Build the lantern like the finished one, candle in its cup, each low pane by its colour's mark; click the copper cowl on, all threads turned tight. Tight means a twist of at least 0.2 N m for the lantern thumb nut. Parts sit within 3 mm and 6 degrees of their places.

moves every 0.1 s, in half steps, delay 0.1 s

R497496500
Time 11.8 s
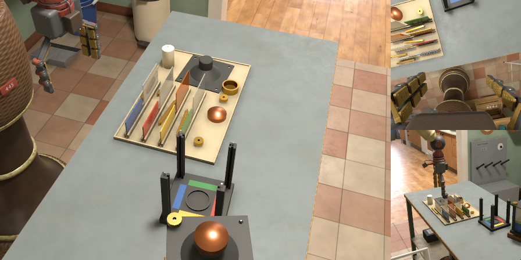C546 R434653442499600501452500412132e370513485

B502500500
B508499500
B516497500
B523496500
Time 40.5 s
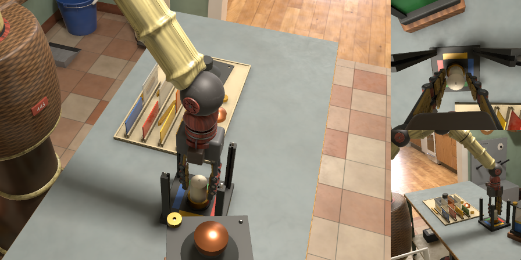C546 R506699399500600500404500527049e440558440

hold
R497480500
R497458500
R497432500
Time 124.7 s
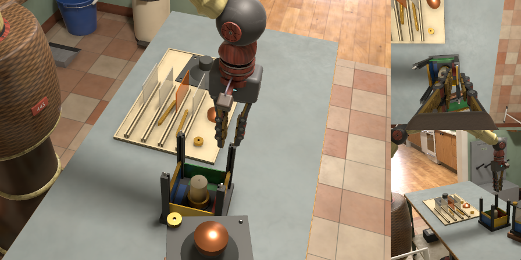C546 R521659408501600500596499473019e435541452

R491480597501502502500
R492500604
R489518607501502502500
R490524606
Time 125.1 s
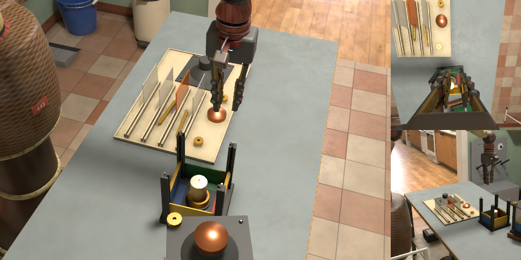C546 R520657429500600500596500472033e433535463

R489526604502502499500
R489526604502504499500
R489526604
R489526604
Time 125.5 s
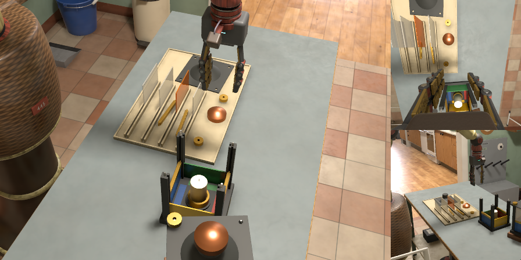C546 R518663452501600500595499470058e433533474

R489526604501502502500
R492526604
R490526606502502499500
R489524604502502499500
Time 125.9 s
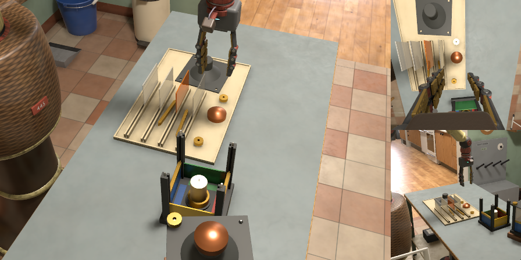C546 R517669472500600500595500469058e434534482

R489524604503502500500
R490526603503502500500
R490528603
R489526604502502499500
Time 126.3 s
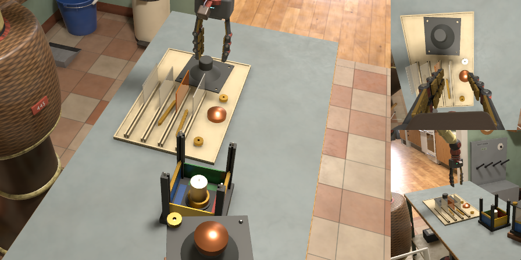C546 R515676498500600500594500467058e436536495

R489532601
R489540591500502500500
R492554567
R497560542
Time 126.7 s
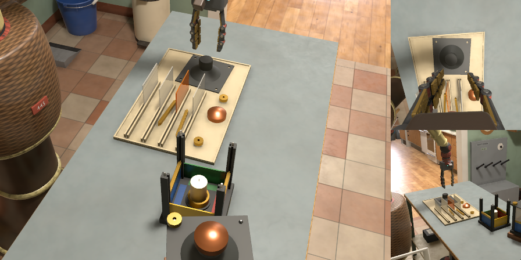C546 R513685519500600499594500466058e440542506

R497552518503500500500
R498534504
R496514498
hold
